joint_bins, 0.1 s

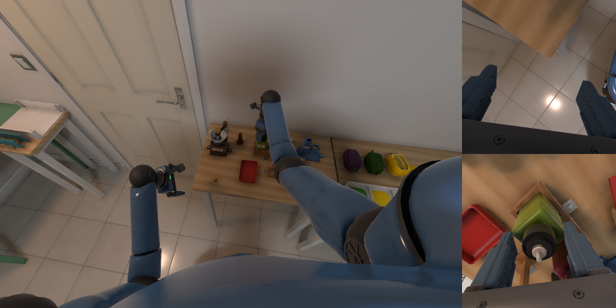R joints 8 38 60 0 -98 135, 648 -295 135, 0 0 -100, 60 -80 0, 56. L joints -4 -1 112 17 -92 97, 488 125 133, 30 -31 -90, -95 -4 -30, 94. Torso joints 800. Base. Camera 99 -15 864, 54 -12 -83, -21 -98 0

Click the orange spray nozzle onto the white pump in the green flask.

128 127 137 130 122 128 152 128 128 128 128 128 128 255 128 128 128 128
